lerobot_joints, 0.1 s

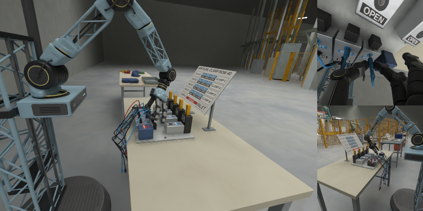R joints 11 40 21 108 -29 68 93, 576 -28 963, -43 -31 -85, 45 -89 9, 5, tips 0 -14 175, 30 94 177, 0 14 177, -30 95 176. Torso joints 553. Base. Camera 417 -839 1309, 24 92 -32, 97 -23 5
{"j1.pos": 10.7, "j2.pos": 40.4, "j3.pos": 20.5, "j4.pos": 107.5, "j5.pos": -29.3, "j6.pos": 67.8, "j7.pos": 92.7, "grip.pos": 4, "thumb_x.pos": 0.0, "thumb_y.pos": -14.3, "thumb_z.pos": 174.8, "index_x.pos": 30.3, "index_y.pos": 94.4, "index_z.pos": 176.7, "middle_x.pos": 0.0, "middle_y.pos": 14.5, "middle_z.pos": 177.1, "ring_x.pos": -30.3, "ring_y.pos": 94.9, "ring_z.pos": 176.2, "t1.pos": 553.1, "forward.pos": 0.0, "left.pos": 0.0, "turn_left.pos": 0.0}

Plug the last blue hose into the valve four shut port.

{"j1.pos": 10.7, "j2.pos": 40.5, "j3.pos": 20.3, "j4.pos": 108.1, "j5.pos": -29.5, "j6.pos": 67.2, "j7.pos": 92.9, "grip.pos": 0, "thumb_x.pos": 0.0, "thumb_y.pos": 13.0, "thumb_z.pos": 160.6, "index_x.pos": 30.3, "index_y.pos": 94.2, "index_z.pos": 176.7, "middle_x.pos": 0.0, "middle_y.pos": -33.3, "middle_z.pos": 144.1, "ring_x.pos": -30.3, "ring_y.pos": 94.7, "ring_z.pos": 176.2, "t1.pos": 553.2, "forward.pos": -0.1, "left.pos": 0.0, "turn_left.pos": 0.0}
